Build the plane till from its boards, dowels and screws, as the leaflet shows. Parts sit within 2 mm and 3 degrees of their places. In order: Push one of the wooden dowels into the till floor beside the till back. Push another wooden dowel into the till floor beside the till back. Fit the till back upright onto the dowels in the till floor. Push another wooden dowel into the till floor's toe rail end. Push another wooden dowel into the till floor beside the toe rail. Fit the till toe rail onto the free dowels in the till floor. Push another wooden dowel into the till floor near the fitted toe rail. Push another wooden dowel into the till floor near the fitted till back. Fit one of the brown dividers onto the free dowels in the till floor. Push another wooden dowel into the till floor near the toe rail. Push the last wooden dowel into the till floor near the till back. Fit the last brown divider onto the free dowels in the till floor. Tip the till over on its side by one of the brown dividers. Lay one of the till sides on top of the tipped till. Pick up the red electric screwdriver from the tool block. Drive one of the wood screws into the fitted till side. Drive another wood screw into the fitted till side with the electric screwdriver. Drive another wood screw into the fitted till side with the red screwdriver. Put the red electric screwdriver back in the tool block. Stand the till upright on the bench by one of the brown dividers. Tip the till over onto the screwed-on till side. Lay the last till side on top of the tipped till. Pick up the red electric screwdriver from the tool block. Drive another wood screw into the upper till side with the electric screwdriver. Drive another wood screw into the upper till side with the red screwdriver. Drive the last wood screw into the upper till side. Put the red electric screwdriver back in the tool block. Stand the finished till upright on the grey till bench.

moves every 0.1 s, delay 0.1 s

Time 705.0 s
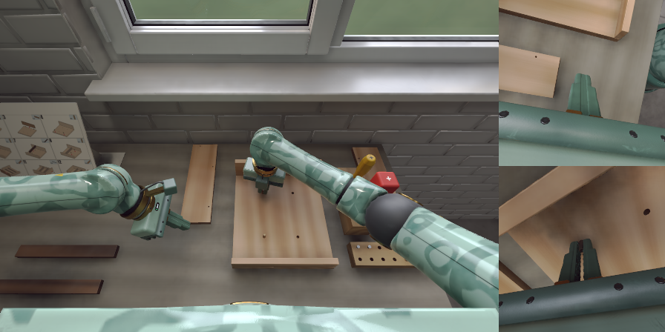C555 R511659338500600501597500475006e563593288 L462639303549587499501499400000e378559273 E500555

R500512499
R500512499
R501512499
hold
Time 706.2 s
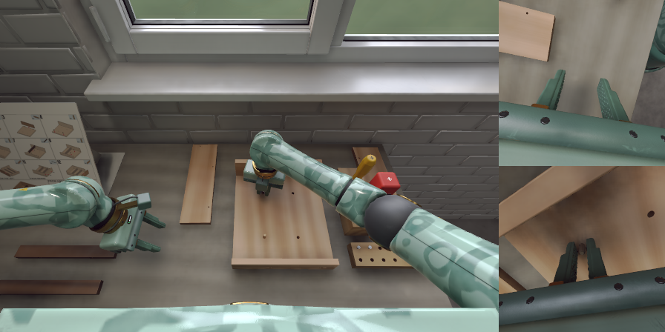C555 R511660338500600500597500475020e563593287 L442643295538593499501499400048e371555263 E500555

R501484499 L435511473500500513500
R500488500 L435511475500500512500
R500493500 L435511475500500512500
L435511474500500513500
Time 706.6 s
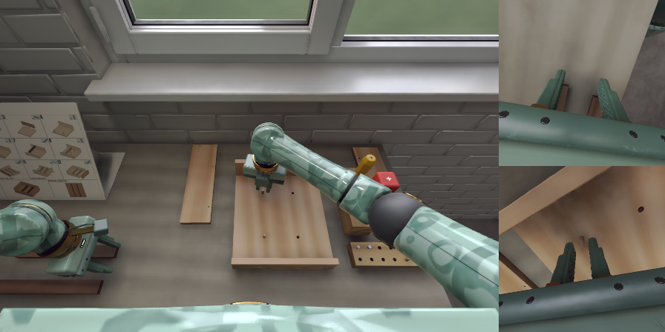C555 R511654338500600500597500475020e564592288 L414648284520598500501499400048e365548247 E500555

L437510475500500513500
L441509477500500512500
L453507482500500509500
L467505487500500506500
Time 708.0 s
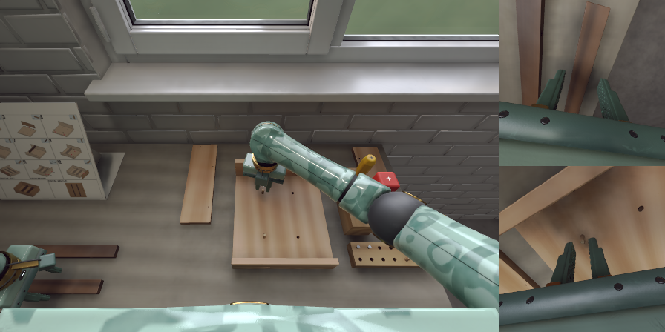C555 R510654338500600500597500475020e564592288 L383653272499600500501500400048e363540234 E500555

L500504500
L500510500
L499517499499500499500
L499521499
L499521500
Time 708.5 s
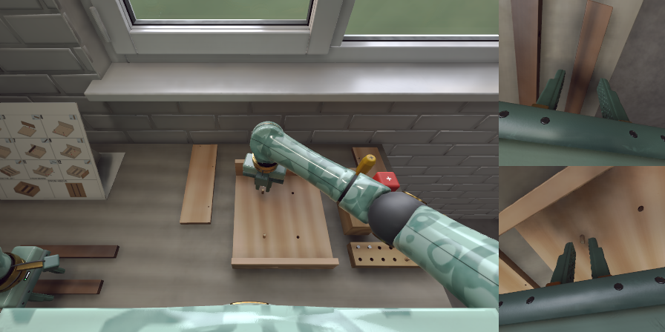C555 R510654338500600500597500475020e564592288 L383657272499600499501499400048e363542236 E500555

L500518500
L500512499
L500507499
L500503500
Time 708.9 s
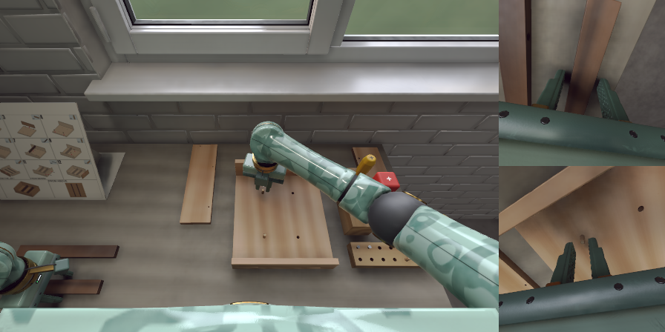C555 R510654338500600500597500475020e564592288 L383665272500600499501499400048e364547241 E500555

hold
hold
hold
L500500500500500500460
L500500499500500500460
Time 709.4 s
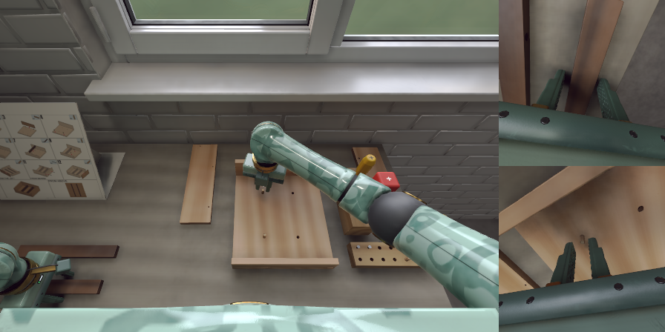C555 R510654338500600500597500475020e564592288 L382666272500600499501499400048e364548241 E500555

L500500499500500500460
L500500500500500500490
L500500500500500500490
L500500500500500500490
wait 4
R495493497499499502520 L500496500
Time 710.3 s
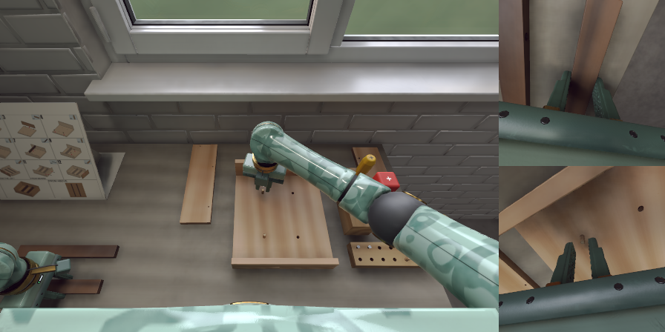C555 R510654338500600500597500475020e564592288 L382666272500600499501499400031e364548241 E500555

R488484494499497505500 L500492500
R479471489499494510500 L501484500500500501500
R471460484499491514500 L502477500500501501500
R465452481499490517500 L508471502501504498500
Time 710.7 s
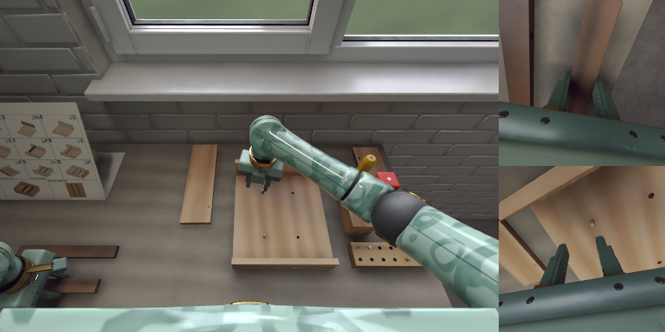C555 R504645334489599499598510481040e566592288 L383661272499600499501499400031e364545239 E500555

R462449479499490518500 L517469506501508494500
R461448479500489519500e496500501 L531471511501513490500
R463450480500490518500 L543473516502518486500
R471460485500492514500 L550476518504521484500
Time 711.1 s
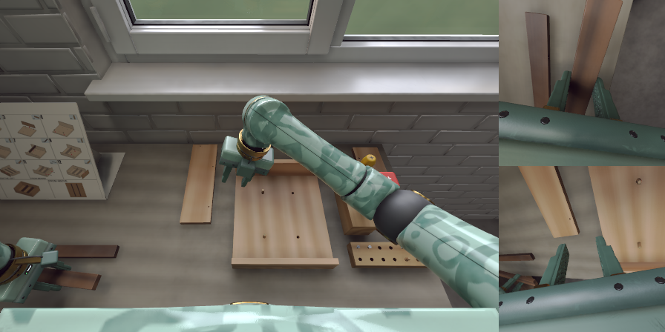C555 R487621325462592495592538497040e566591289 L395647276512599500483502402031e363539234 E500555

R479471489501494510500 L553476519505523483500
R489485494500497506500 L554478519507523483500
L554479519508522483500
L554480520510522483500
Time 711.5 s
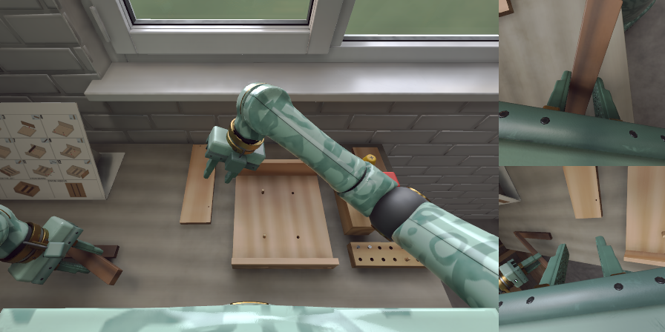C555 R481613322454588493588547502040e564591290 L417638284536593501454519413031e363542238 E500555

L553482520511521483500
L553484519512520483500e505512526
L553485519513519483500e506512528
L552485520515518483500e508513529
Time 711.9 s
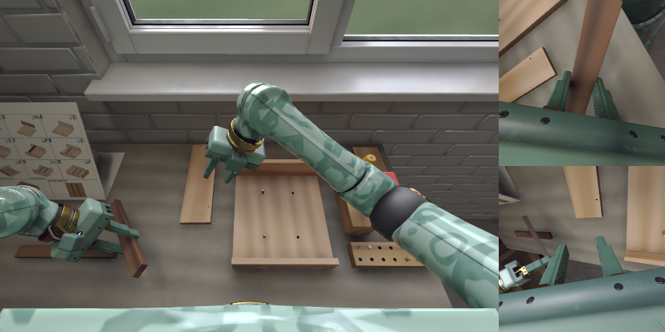C555 R481613322454588493588547502040e564590290 L437631292556583501439542432031e364545245 E500555

L552487519516518483500
L552489519517516483500
L552491519517515483500
L550492519518514483500
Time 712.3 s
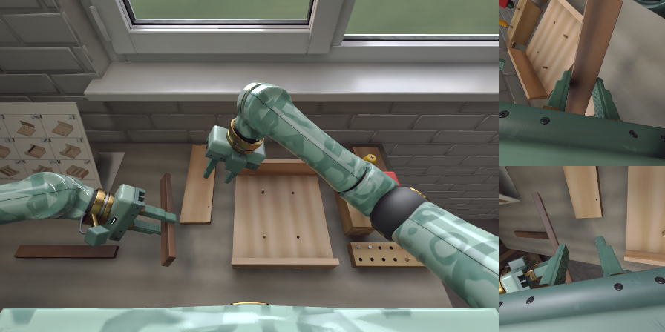C555 R481613322454588493588547502040e564590290 L462625301577564501441573466031e370555260 E500555

L547493518518512484500
L538496514515508488500
L526497509511505492500
L513499505506503495500
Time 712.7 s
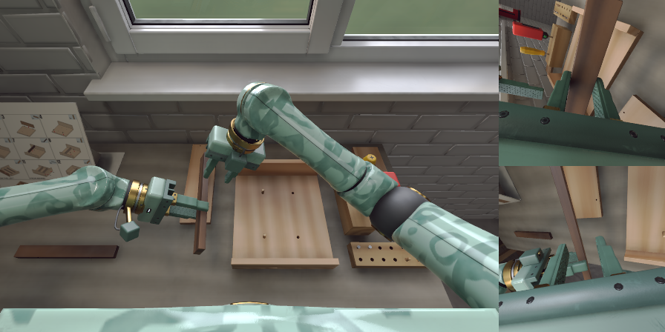C555 R481613322454588493588547502040e564590290 L477623306587549502451587489031e376564266 E500555

L505500501502501498500
hold
hold
hold
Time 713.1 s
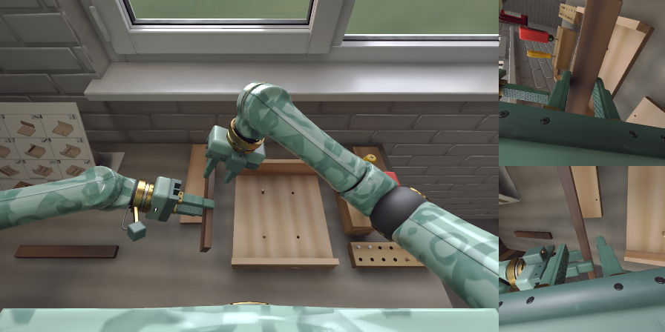C555 R481613322454588493588547502040e564590290 L479623307589546502454588493031e377567266 E500555

hold
hold
L499500499
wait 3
R498504499
R495510498
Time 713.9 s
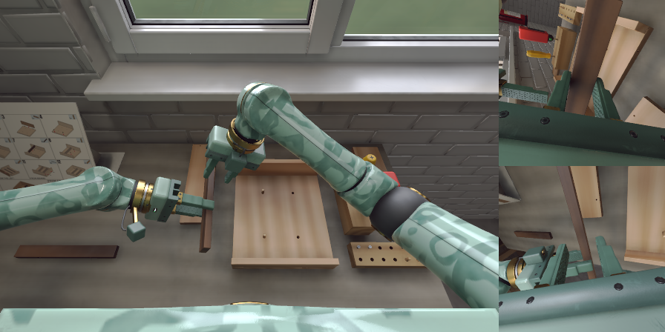C555 R481613322454588493588547502040e564590290 L479623307589547502454588492031e377567266 E500555

R491516496
R488520496501500500500
R488521497
R490518498
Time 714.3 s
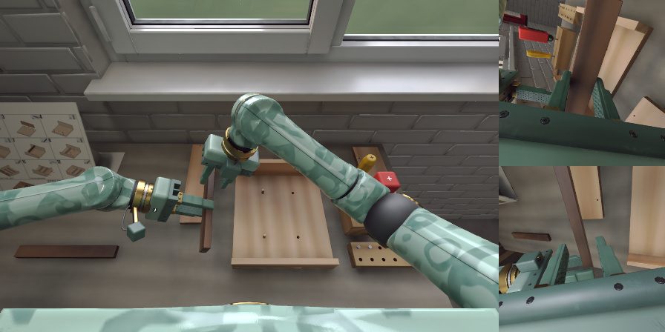C555 R477619321454588493588547502040e561593287 L479623307588547502454588492031e377567266 E500555

R493512498
R496508499
hold
hold
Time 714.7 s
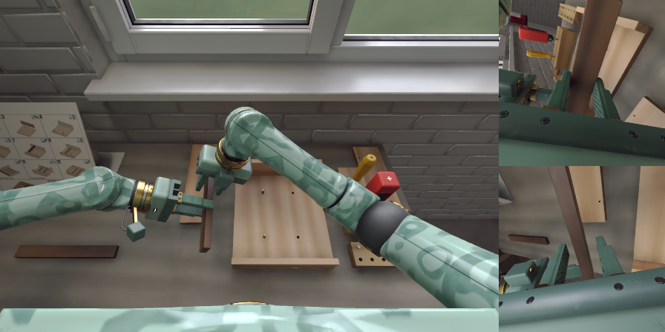C555 R474625321454588493588547502040e559595285 L479623307589547502454588492031e377567266 E500555

hold
R500500499500500500460
hold
hold
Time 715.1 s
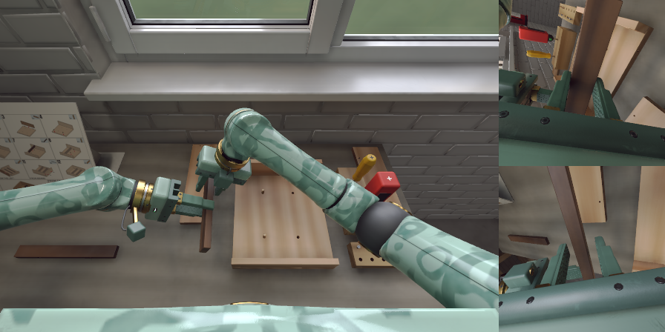C555 R474626320454588493588547502022e559595285 L479623307589547502454588492031e377567266 E500555

R500499500
hold
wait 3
L500500499500500500523e501503497
Le501505496
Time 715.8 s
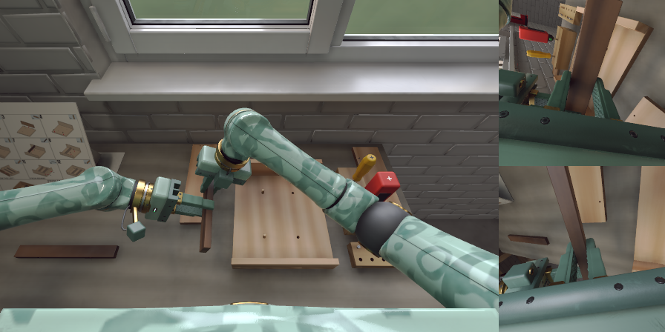C555 R474626320454588493588547502014e559595285 L479623307589546502454588492034e377567266 E500555

hold
hold
L498498500
L494495500
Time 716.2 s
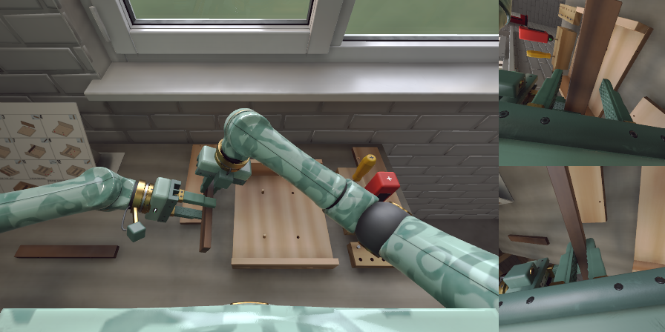C555 R474626320454588493588547502014e558595285 L478623307588547502454588492054e377569265 E500555

L487491499e493497488
L478487499499499501500e489493482
R504501500500500498500e499501498 L478485498495497504500e488485487
R510503500501500496500 L487485498489493509500
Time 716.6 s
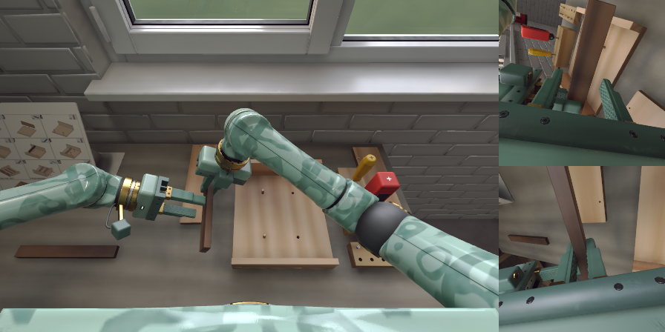C555 R474626321454588493589546502014e559595285 L472619307588548502453588491054e375567261 E500555

R523507501501500492500 L498489498484490513500
R540512502501501486500 L506492497482487516500
R552515503502502481500 L510496496481485517460
R557517504503502478500 L511499497481483517460
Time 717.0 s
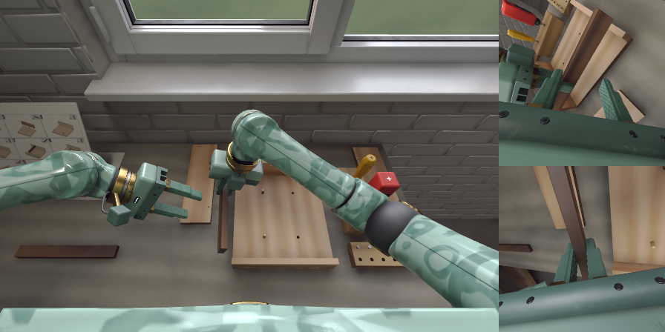C555 R486630321468595495595532502014e563595285 L471616306576565502440571464054e372559263 E500555

R554517503502501479500e520495504 L510503497482482517460
R546515503502501482500e516497501 L509506497484480518485
R533513502501501487500 L509510496485479518500
R520510501501501492500 L510512496486478517500
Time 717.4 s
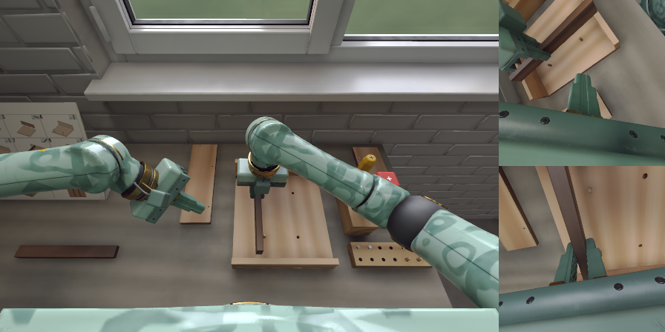C555 R508637323496600500600504500014e573592287 L476618304553584502441539430000e380557278 E500555

R510507500 L510516496487478517500
R503502500500500499500 L509519497489477518500
R501500499 L509522496491476518500
R500499499 L509524496493476518500
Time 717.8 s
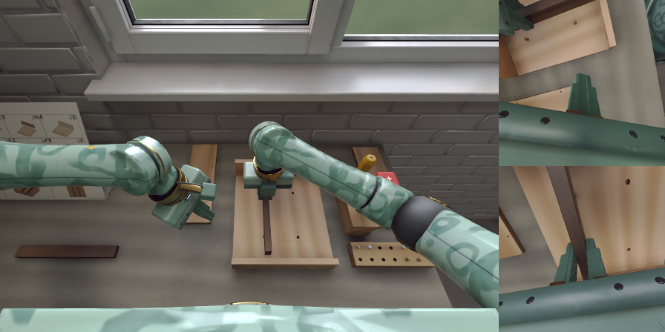C555 R511639323500600500600500500014e574593286 L480626303530595502461513409000e393559290 E500555

L509527496494476517500
L509530496495476517500
L507528496497479515500
L505521497499484511500
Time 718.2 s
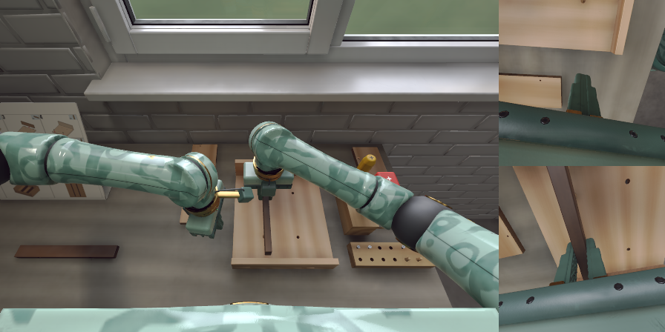C555 R511639323500600500600500500014e574593286 L483637302508600500488501401000e406563298 E500555

L503513498499490507500
L501505498
L501501499500499501500
hold
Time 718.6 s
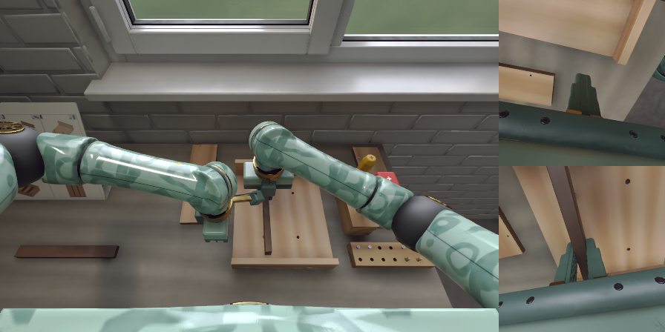C555 R511639323499600500600501500014e574593286 L484641301499600500501500400000e415565301 E500555

hold
R500503500
R500507500
R500510500501501499500
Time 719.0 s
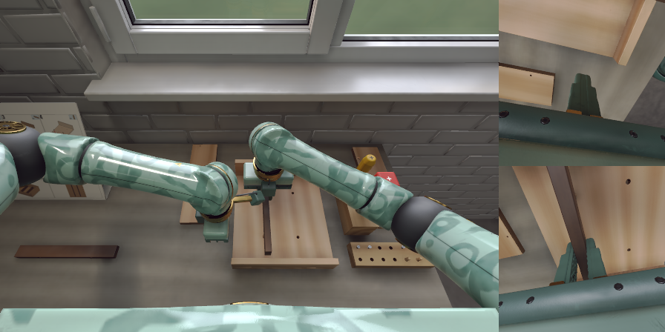C555 R511641323499600500600501500014e574593286 L485641301499600500501500400000e416565301 E500555

R500512501
R499511502
R500508502
R500507502
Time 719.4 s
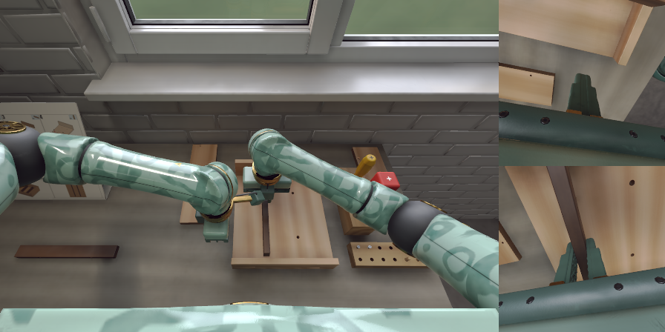C555 R511645324500600501600500499014e573594285 L485641301499600500501500400000e416565301 E500555

R500507502
R500509501
R500509500
R500510500
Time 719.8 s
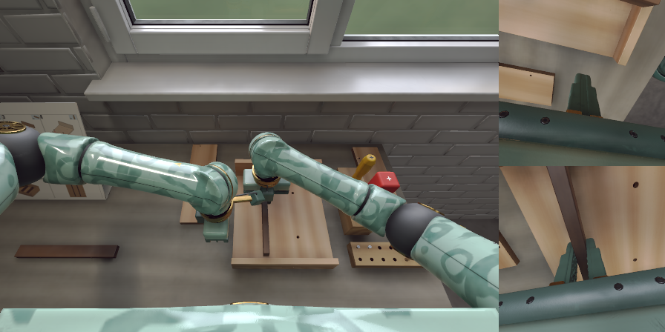C555 R511649325500600501600500499014e572595284 L485641301499600500501500400000e416565301 E500555

R500510500
R500510500
R500510500
R501509500
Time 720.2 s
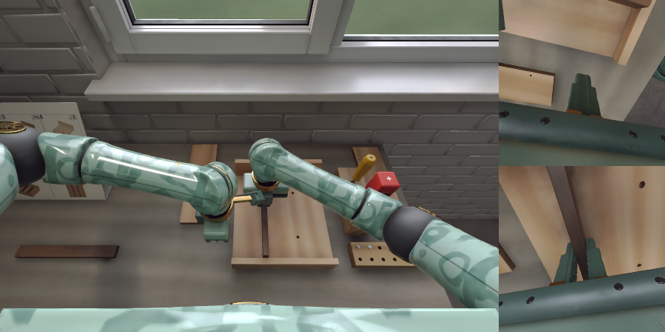C555 R511653325501600501600499499014e571596283 L485641301499600500501500400000e416565301 E500555

R501508500
R500508500
R500509500
R500510500
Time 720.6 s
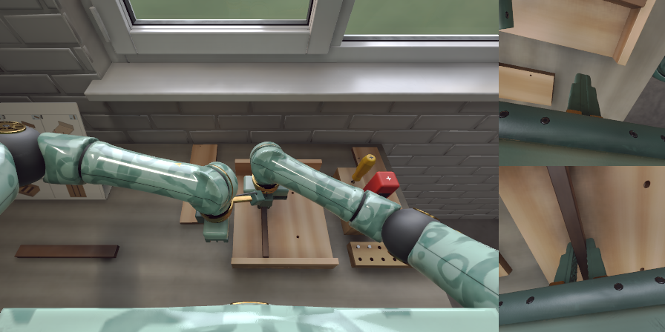C555 R511656325500600500600500499014e570597283 L484641301499600500501500400000e415565302 E500555

R500510500
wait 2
R500510500
R500511500
R500511500
hold
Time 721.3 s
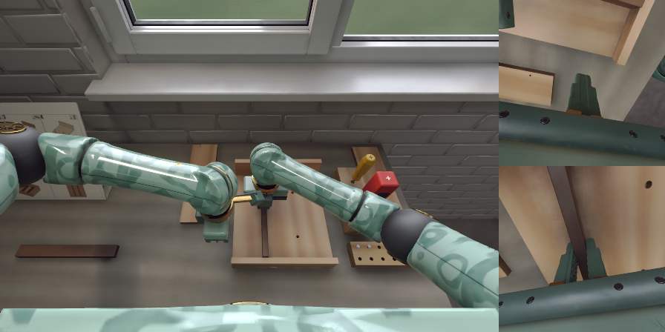C554 R511657325500600501600500499014e570597283 L484641301499600500501500400000e415566302 E500555

R500508500
R500504500500500500512
R500498500
R500491500 L501500500
R500480503 L508501499
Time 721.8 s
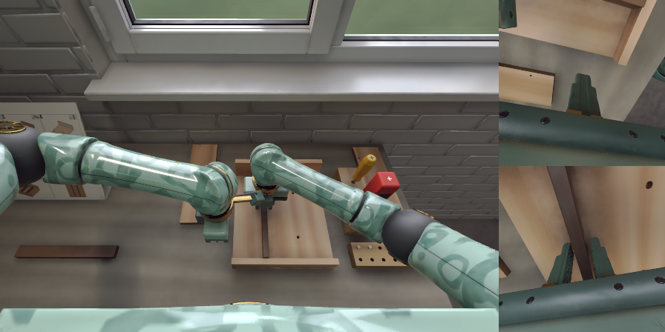C555 R511656324500600501600500500026e571597282 L485641301499600500501500400000e416565301 E500555

R500476508 L517503499
R501481521 L529505501
R500487533500500500474 L539508501500499499500
R500494533499500500500 L545509500
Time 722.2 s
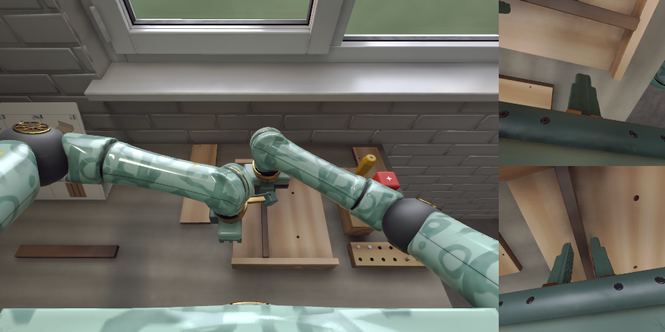C555 R511648331500600501600500499025e570594286 L494643301499600500501500400000e422567303 E500555

R499498526 L544508500
R500500514 L535506499
R500500505 L524505499
R500505501 L511508500
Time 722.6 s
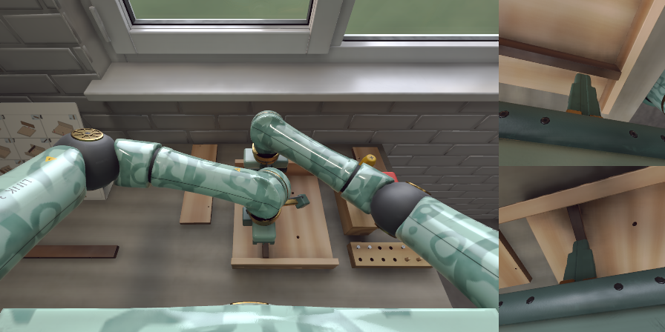C555 R511647340500600500600500500000e565589291 L511647301499600499502499400000e441571303 E500555

R499510500 L503511500
R499512499 L500512500
R500511499 L500510500
R501512499 L500512500
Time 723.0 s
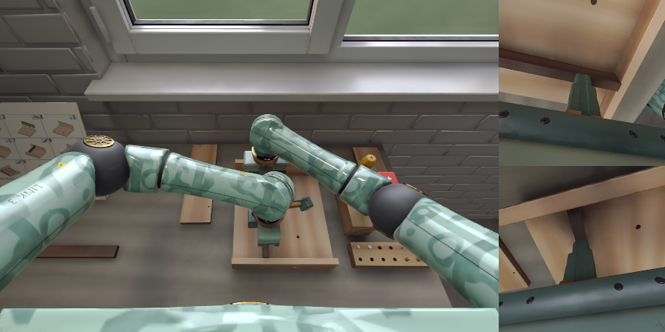C555 R511650341500600500600500500000e564590291 L512650302500600500502500400000e443573302 E500555

R501516499 L500515500
R501517499 L500516500499500500500
R501517499 L500516500
L500515500
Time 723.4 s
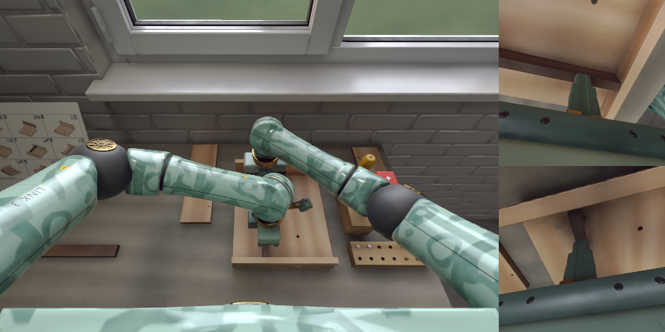C554 R511653341500600501600500500000e563590292 L512652303500600500502500400000e443575303 E500555

L500514500
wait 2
R501515499 L500515500
R501517499 L500517500
R501518499
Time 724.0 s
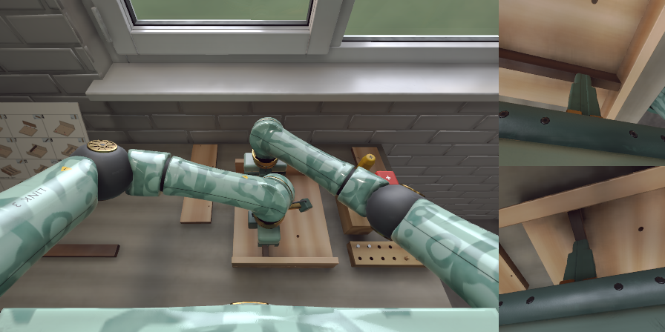C554 R511653341500600501600500500000e563590292 L512653303499600500502500400000e443575302 E500555

R501519499
hold
hold
R501514499500500500500 L500511500
R501508499 L499505500
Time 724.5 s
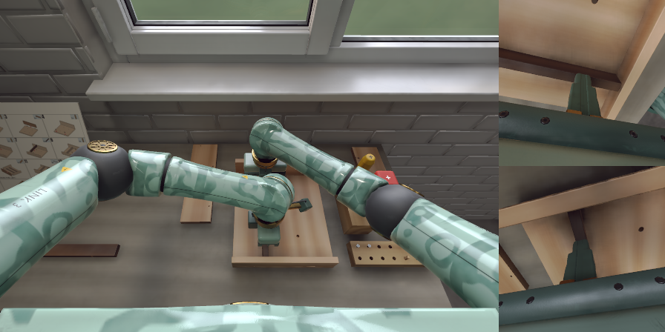C554 R511653342500600500600500500000e563590292 L512653303499600500502500400000e443575303 E500555

R501496500 L497494501500500499500
R501480499501500499520 L493481501500499498500
R501460499e508494504 L482470501500499494500
R502448497500500500500 L468469500500500490500
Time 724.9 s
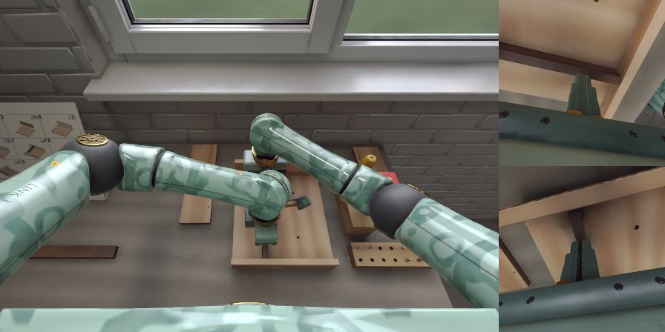C555 R511647340501600501600499500018e564590290 L510647301502600499502499400000e440573302 E500555

R504442497 L455472501500501486500
R509438495 L446473502500501484500
R516438490 L443473501500500483500
R524441485 L443473500499500483500
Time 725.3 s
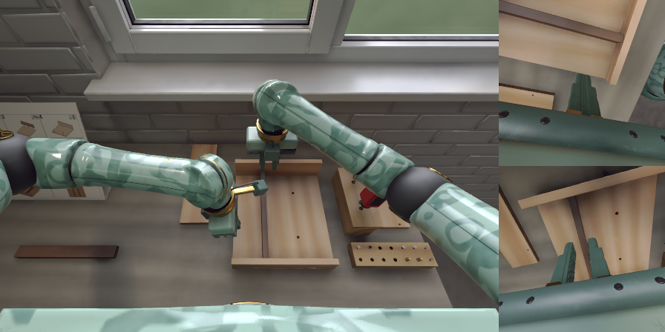C555 R514623338500600501600500500020e571584295 L490635303522598500502500400000e412567299 E500555

R535451479 L444474500499500483500
R545462474 L446475501500500484500
R552475469 L458480501501500487500
R557486466e557488474 L471486501500500491500
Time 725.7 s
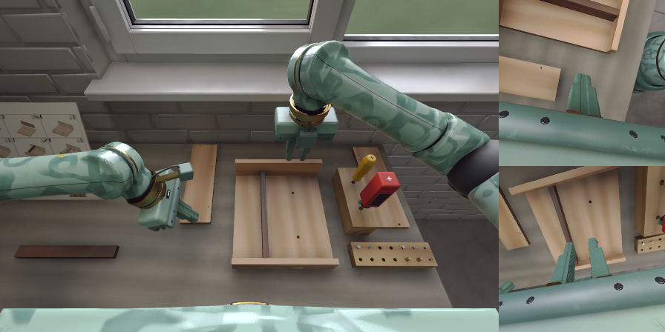C555 R532603328500600502600500500020e596568297 L466624303546589500502500400000e377557273 E500555

R560494466e556494464 L485492501500500495500
R560498465e554495457
R559500465
R558501466
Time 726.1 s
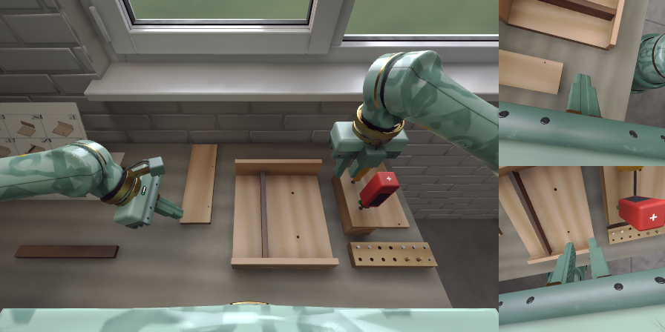C555 R553601316500600502600500500020e613567285 L462622303550587500502499400000e373554268 E500555

R557503466
R557505466499500500500
R556511466
R555518467
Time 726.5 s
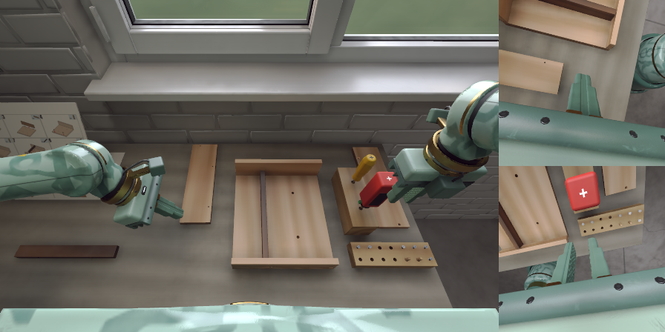C555 R577603303499600501600501499020e632560260 L462622303550587500502499400000e373554269 E500555

R550528471
R543538477 L499500500
R532549483
R523557488
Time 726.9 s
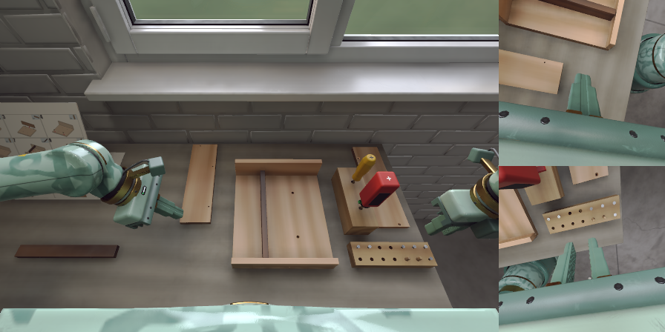C555 R598617291500600501600500500020e640534240 L462622303550587500502499400000e374554269 E500555

R514561491
R509558493
R503546496
R501531498
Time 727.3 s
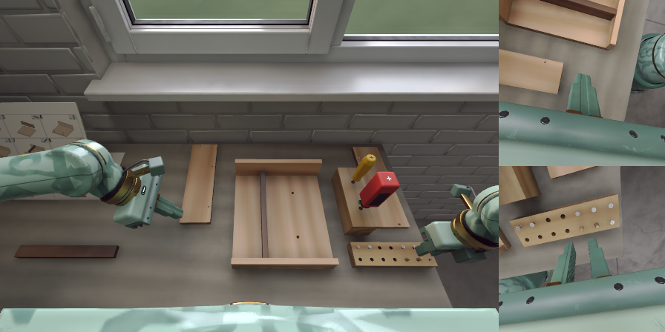C555 R604642288500600500600500500020e640543239 L462622303550587500502499400000e373554269 E500555

R499515500
R499505500
hold
hold
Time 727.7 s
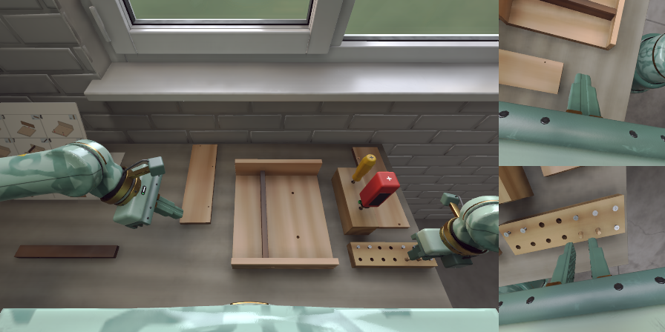C555 R604648287500600501600500500020e639550239 L462622303550587500502499400000e373554269 E500555

R500503500
R499508500
R499515500
R499518500
R500517500
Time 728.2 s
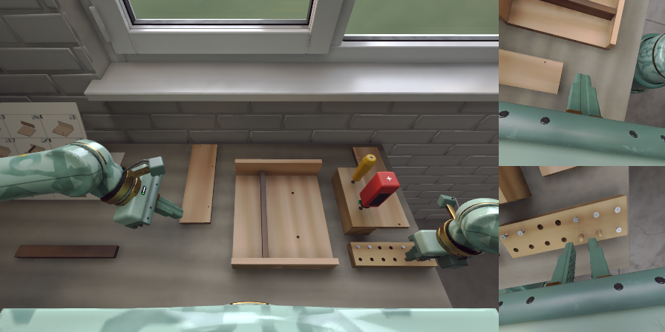C555 R604651288500600501600500499020e638553239 L462622303550587500502499400000e374554269 E500555

R499514500
R499509500
R500505500
R500502500
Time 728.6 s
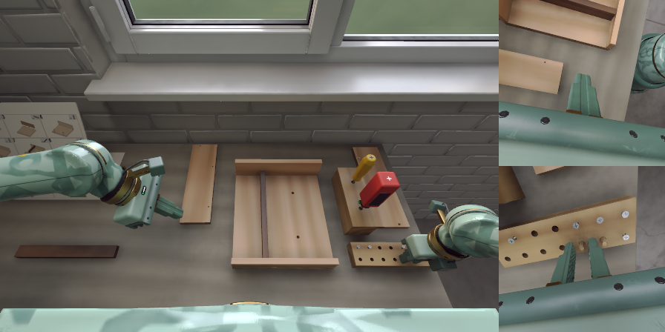C555 R603657288500600501600500499020e637558239 L462622303550587500502499400000e373554269 E500555

hold
hold
R500500500500500500480
hold
